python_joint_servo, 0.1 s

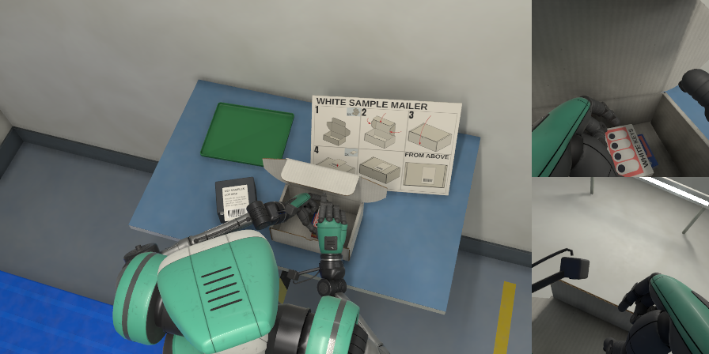R joints -2 36 -41 115 -113 -44 133, 452 -74 215, 94 29 -17, 18 0 98, 23, tips 15 22 124, 14 76 125, 6 43 74, -9 40 66, -21 40 59. L joints 31 28 -56 95 32 -35 66, 487 -59 59, -3 -69 -72, -100 6 -1, 52, tips 17 -1 124, 15 -91 125, 6 -45 63, -10 -43 56, -22 -42 51. Torso joints 338. Base. Camera -325 -298 1716, 47 23 -85, 29 -95 -10
right.servo_j([-0.035, 0.630, -0.724, 2.012, -1.975, -0.762, 2.315])
right.gripper.move(0.023)
right.move_thumb(0.015, 0.022, 0.124)
right.move_index(0.014, 0.076, 0.125)
right.move_middle(0.006, 0.043, 0.074)
right.move_ring(-0.009, 0.040, 0.066)
right.move_little(-0.021, 0.040, 0.059)
left.servo_j([0.542, 0.481, -0.977, 1.657, 0.553, -0.608, 1.152])
left.gripper.move(0.052)
left.move_thumb(0.017, -0.001, 0.124)
left.move_index(0.015, -0.091, 0.125)
left.move_middle(0.006, -0.045, 0.063)
left.move_ring(-0.010, -0.043, 0.056)
left.move_little(-0.022, -0.042, 0.051)
torso.move(0.338)
base.move(0.000, 0.000, 0.000)

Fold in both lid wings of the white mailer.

right.servo_j([-0.059, 0.641, -0.709, 2.067, -1.951, -0.748, 2.276])
right.move_index(0.014, 0.074, 0.126)
right.move_middle(0.006, 0.043, 0.073)
right.move_ring(-0.010, 0.040, 0.065)
right.move_little(-0.022, 0.040, 0.058)
left.servo_j([0.552, 0.502, -0.962, 1.704, 0.567, -0.647, 1.160])
left.gripper.move(0.059)
left.move_thumb(0.016, 0.004, 0.124)
left.move_index(0.015, -0.097, 0.125)
left.move_middle(0.006, -0.044, 0.069)
left.move_ring(-0.010, -0.042, 0.058)
left.move_little(-0.021, -0.041, 0.051)
